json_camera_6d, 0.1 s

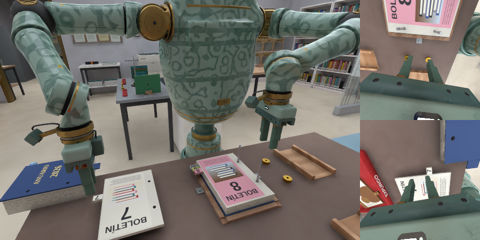R -213 152 430, 5 94 34, -35 -30 89, 28. L 265 62 541, 3 92 39, -15 -38 91, 38. Base. Camera 403, -3 -92 -40
{"right": {"position": [-0.213, 0.152, 0.430], "rotation": [-0.934, 0.163, -0.319, -0.355, -0.300, 0.885], "gripper": 0.028}, "left": {"position": [0.265, 0.062, 0.541], "rotation": [-0.989, 0.082, -0.126, -0.148, -0.381, 0.913], "gripper": 0.038}, "base": [0.000, 0.000, 0.000]}

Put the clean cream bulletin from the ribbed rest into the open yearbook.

{"right": {"position": [-0.225, 0.159, 0.460], "rotation": [-0.946, 0.155, -0.286, -0.324, -0.365, 0.873], "gripper": 0.028}, "left": {"position": [0.265, 0.062, 0.541], "rotation": [-0.989, 0.082, -0.126, -0.148, -0.380, 0.913], "gripper": 0.038}, "base": [0.000, 0.000, 0.000]}
